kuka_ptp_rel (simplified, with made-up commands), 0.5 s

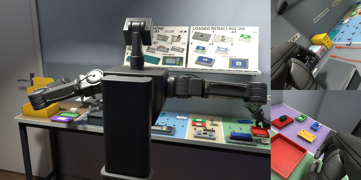R joints 70 86 -98 84 43 -46 118, 460 -644 76, 37 4 -93, 11 -99 0, 5, tips 15 26 90, 16 50 91, 5 36 57, -9 34 51, -18 34 46. L joints 132 116 -131 108 115 -57 -44, 386 421 171, 15 -30 -94, -81 51 -29, 81, tips 13 10 103, 18 -89 104, 3 -89 105, -11 -90 102, -24 -88 86. Torso joints 770. Base. Camera -1007 -287 667, 93 26 -26, 27 -96 0

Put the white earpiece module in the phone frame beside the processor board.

R: PTP_REL {A1 -1.09, A2 3.73, A3 -0.07, A4 7.34, A5 -2.38, A6 5.51, A7 -4.84}
R: GRIP(1.0)
